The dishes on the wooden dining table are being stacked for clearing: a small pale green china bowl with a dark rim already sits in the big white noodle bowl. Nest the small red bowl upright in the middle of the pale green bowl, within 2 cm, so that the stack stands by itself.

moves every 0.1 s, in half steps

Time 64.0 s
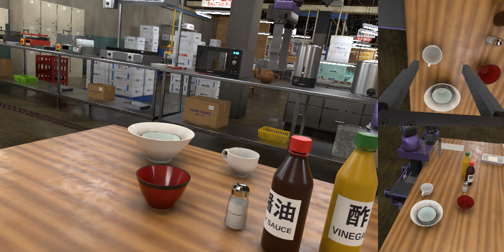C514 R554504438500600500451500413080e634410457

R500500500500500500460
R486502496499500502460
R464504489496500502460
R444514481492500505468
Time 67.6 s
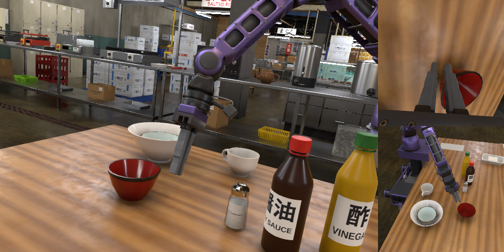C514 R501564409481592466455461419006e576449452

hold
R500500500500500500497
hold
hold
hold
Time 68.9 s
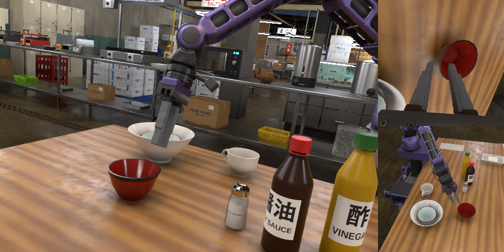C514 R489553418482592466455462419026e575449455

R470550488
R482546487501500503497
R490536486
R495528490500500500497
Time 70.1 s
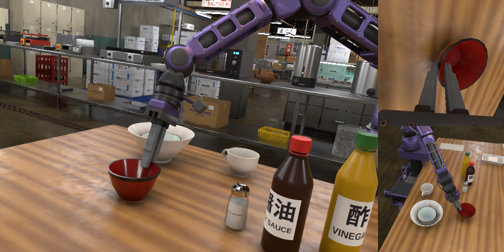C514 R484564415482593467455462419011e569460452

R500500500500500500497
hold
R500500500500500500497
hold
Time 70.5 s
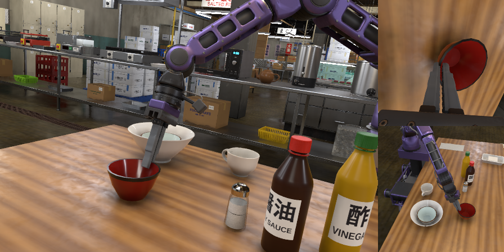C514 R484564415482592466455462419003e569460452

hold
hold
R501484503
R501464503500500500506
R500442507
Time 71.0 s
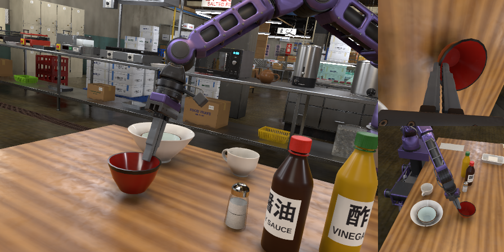C514 R485560415482592467455462419003e570458452

R502430515
R506422535
R508426550
R510438566500500500500
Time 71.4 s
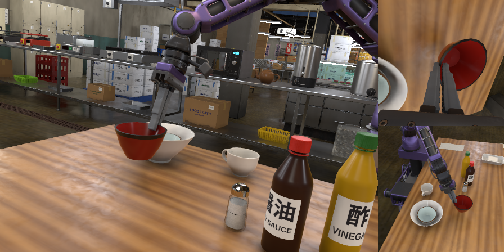C514 R486543424482592467455462419003e576448456

R513452577
R514464587
R515476592
R516484595
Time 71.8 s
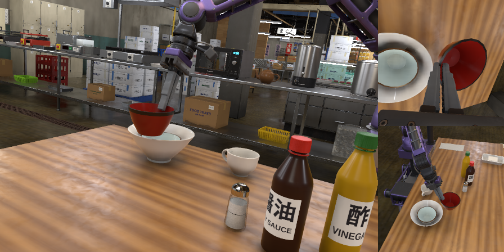C514 R489536441481592467456462419003e581442466

R516492595
R516496595e511492535
R515504592
R512508581
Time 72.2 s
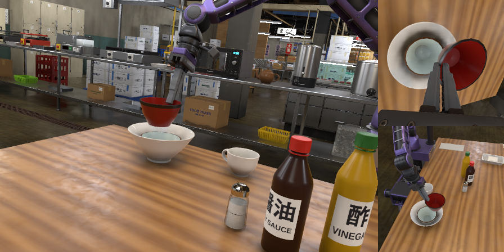C514 R492535461482592467456462419003e583440475

R512512571
R508512550
R505512534
R503508518
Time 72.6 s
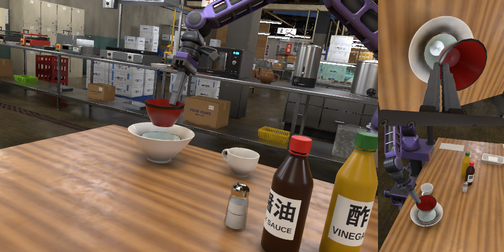C514 R494538474482592467456462419003e583442480

R501502506
hold
hold
R500516500
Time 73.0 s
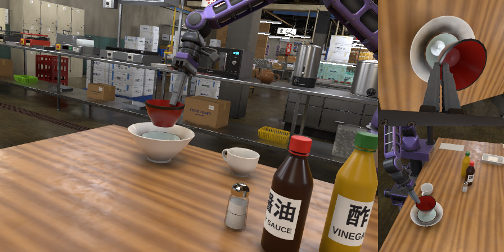C514 R494539474481592467456462419003e583442481

R500534500
R497548501499500502500
R497554501
R500554500499500502500
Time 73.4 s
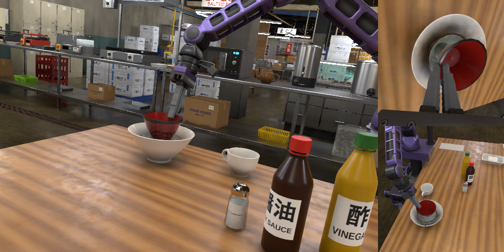C514 R493550474481592466456461419003e580446482

R503550499
R502540501
R499530502
R500520500
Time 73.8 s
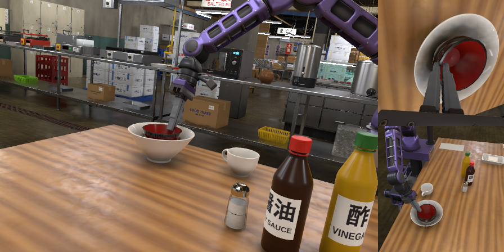C514 R494558474481592466456461419003e578450484

R500512500
R500504500
hold
hold
R500502500500500500512
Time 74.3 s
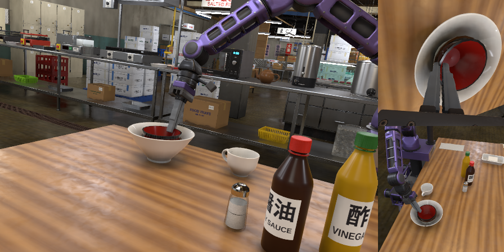C514 R494559474480592466456461419003e577451484

hold
hold
hold
R501490503
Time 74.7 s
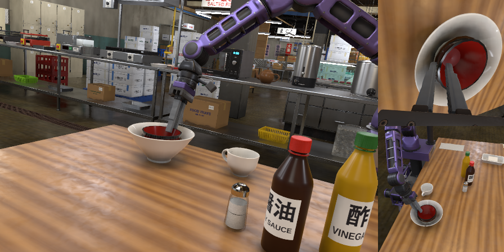C514 R494559474480592466456461419015e577451484

R505472508
R508450514500500500525
R510430518
R511414516
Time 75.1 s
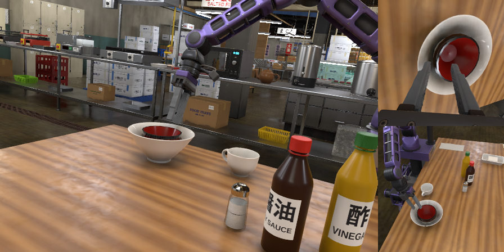C514 R495549477480592466456461419040e581445484

R509406513
R505412510
R503430507
R501456503
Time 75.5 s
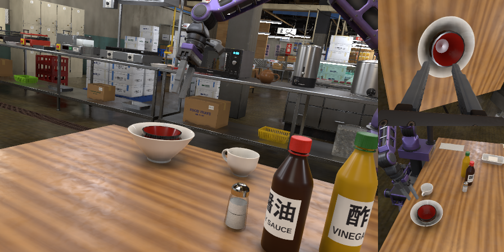C514 R497530479480592466456461419040e588438483

R500480500
hold
hold
hold
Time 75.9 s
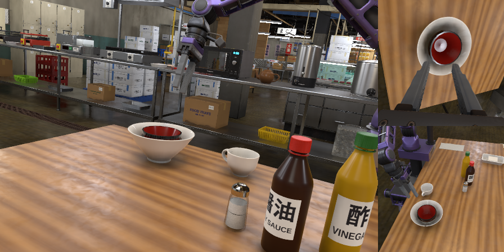C514 R497527479481592466456461419040e588437483

hold
hold
hold
hold
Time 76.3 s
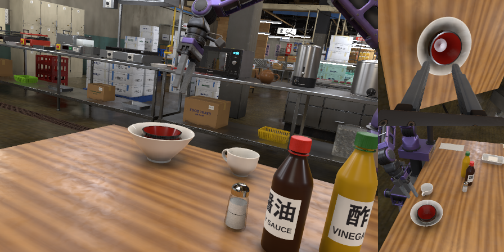C514 R497527479481592466456461419040e588437483

hold
hold
hold
hold
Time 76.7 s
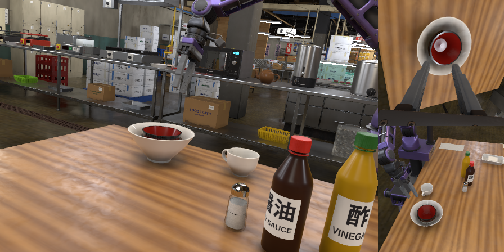C514 R497527479481592466456461419040e588437483

done
